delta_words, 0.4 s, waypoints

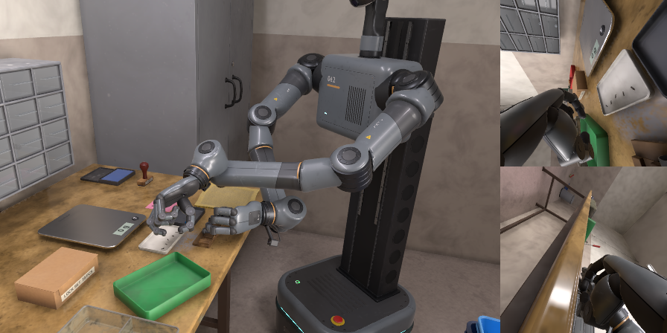R -90 482 860, -97 7 25, -25 -25 -94, 0, tips 17 37 107, 25 54 109, 6 44 66, -13 41 58. L -161 473 775, 16 67 -73, 96 7 27, 13, tips 17 -26 107, 26 -67 109, 6 -44 75, -13 -40 67. Camera 531, 1 36 93, 100 -4 0

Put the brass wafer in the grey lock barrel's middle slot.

R left 2 down 5 away 3t501503499i500497499m500500500r500500500 L right 0 tipaway 0 open 1t500500500i500501500m500500500r500500499
